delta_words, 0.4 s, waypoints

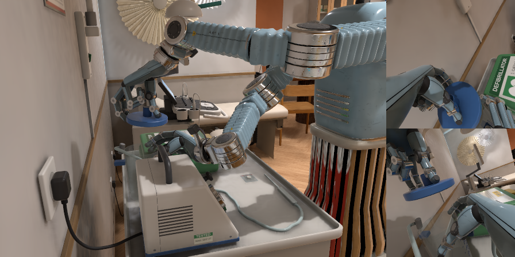R -123 308 807, -87 47 -12, -20 -12 97, 91, tips 16 35 129, 25 143 128, 6 141 127, -11 140 123, -28 143 107. L -145 190 809, 13 99 -4, 94 -13 -31, 77, tips 16 -43 129, 25 -137 128, 6 -136 128, -10 -64 58, -22 -62 51. Camera 1297, -1 28 96, 100 3 0

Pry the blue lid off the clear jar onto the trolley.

R right 5 up 1 away 2 ccw 1 close 18t500505499i500494501m500499500r500499500l500499500 L right 0 close 15t499487500i499513501m500514500r500500501l501500500
